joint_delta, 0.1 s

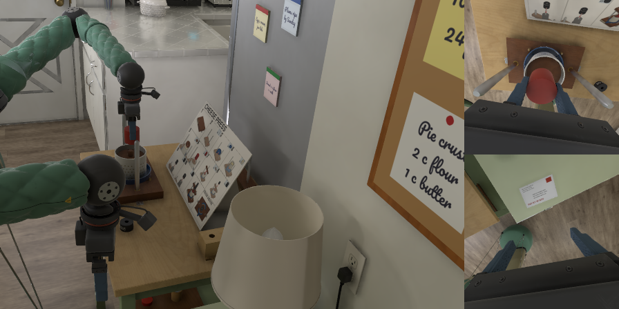R joints 20 115 -12 124 115 -85 26, 497 -550 303, 0 0 -100, 0 -100 0, 110. L joints 120 63 -113 135 -78 84 -106, 541 256 194, 1 1 -100, 9 -100 -1, 50. Torso joints 591. Base. Camera 564 -1276 968, 19 86 -48, 98 -17 9

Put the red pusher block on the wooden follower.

R500500501501500500501500 L483494498509486484521490 B500500500
